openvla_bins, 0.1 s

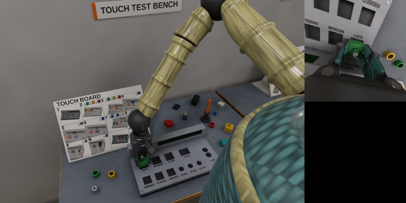R -45 252 865, 1 79 62, -94 21 -25, 39. Base. Camera 799, -1 -79 -61

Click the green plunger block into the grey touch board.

129 130 128 128 128 128 0 128 128 128
